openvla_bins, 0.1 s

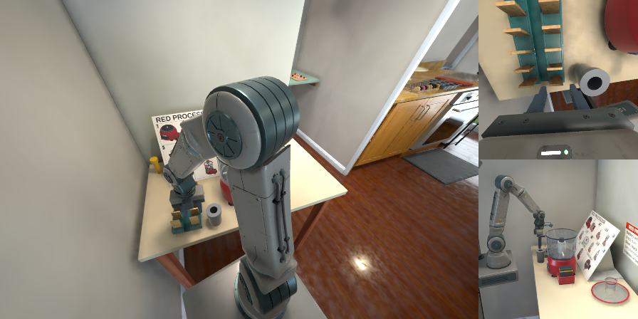R -182 203 630, 0 75 66, 97 -16 18, 46. Base. Camera 684, 0 -75 -66

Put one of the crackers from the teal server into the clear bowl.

127 132 130 128 129 130 106 128 128 128
